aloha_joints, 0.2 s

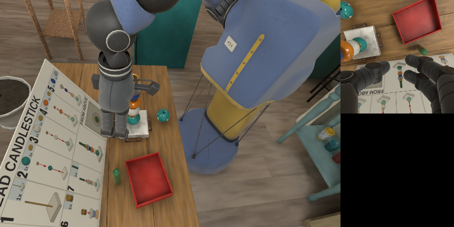R joints 132 4 -117 87 -69 43 120, 754 123 227, -1 0 -100, 62 78 -1, 25, tips 0 -24 176, 15 23 178, -15 23 178. Torso joints 465. Camera 862 399 663, -44 -44 -79, -82 54 16
[2.301, 0.064, -2.043, 1.526, -1.203, 0.754, 2.092, 0.16, 0.000, -0.024, 0.176, 0.015, 0.023, 0.178, -0.015, 0.023, 0.178, 0.465]

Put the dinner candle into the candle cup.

[2.239, 0.013, -2.052, 1.461, -1.180, 0.709, 2.139, 0.16, 0.000, -0.025, 0.176, 0.015, 0.024, 0.178, -0.015, 0.023, 0.178, 0.465]
